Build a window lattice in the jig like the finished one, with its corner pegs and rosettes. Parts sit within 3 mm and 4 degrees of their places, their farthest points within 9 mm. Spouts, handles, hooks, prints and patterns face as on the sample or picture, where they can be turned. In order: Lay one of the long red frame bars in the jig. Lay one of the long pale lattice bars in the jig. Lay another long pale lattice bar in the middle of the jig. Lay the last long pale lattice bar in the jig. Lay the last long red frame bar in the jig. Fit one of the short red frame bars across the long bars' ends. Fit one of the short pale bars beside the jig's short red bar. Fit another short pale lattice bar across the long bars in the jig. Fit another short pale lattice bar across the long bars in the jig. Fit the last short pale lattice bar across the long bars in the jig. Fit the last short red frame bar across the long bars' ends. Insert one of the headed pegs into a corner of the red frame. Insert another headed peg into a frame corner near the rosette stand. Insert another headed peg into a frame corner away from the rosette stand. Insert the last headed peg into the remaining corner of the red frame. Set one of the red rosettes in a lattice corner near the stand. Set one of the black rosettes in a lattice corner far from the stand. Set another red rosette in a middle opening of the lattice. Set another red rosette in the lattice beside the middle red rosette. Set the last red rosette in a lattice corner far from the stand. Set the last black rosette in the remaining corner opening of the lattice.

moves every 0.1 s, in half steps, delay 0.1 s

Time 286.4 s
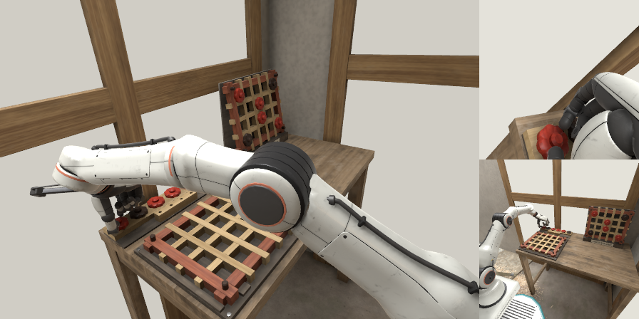C526 R405627406498600505488495599016t524541654i524594657m509562605r485557594l470555585e509553327

Rt500501500i500498500
Rt500504500i500496500
Ri500495500
Ri501495500
Ri501495500
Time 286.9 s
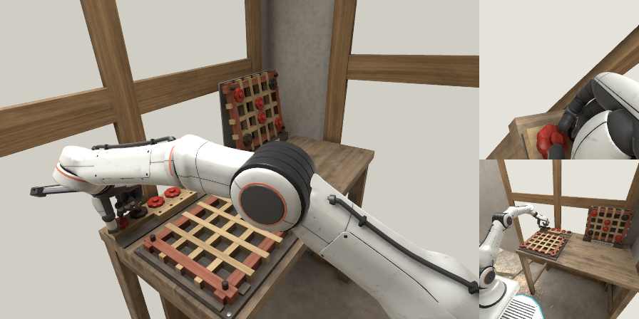C526 R405627406498600505488495599010t524544654i525590657m509562605r485557594l470555585e509553327

Rt501502501i501495500
Ri500495500
Rt500503500i500495500
Rt500498500i500494500
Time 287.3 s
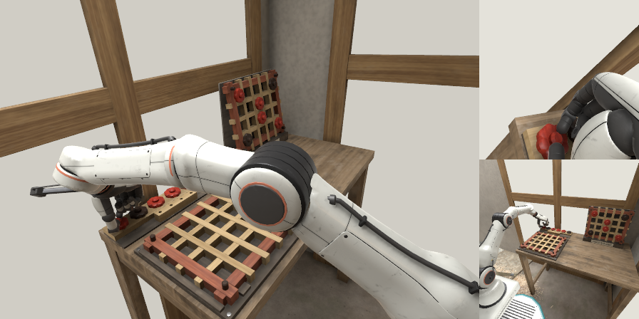C526 R405627406498600505488495599005t524546655i525584657m509562605r485557594l470555585e509553327

Rt500500499i500498499r500500499l500500499
Rt501503498i501497497m500500497r500500497l500501497
Rm500500495r500500496l501500496
Rt500505499i500496499r500500496l501501496
R502488501t500505499i500497500m500500495r500500496l501501496
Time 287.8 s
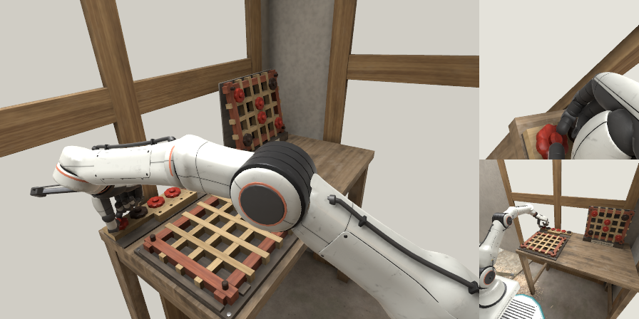C526 R405627406498600505488495599005t525546654i526583655m509562601r486557591l470556582e509553327

R502478501m500500496r500501496
R503470499t501505499i501496499m500500496r500501496l500501497
R503462499t501505498i501495498m500500496r500501496l500501497
R504448498i501496498m500500496r500501496l500501497
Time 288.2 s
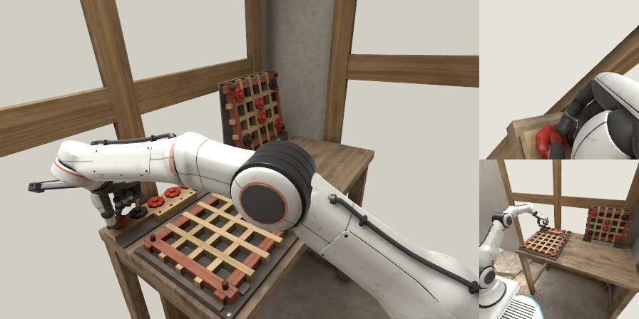C526 R405621406498600505488494599004t525547655i526583657m509562596r486558585l470558577e509552327

R512440496t500503499i500497498m500501497r500502498
R536454485m500501500r500501500l501500500
R558476476501500503500m500500502l501499501
R574488469r500500501
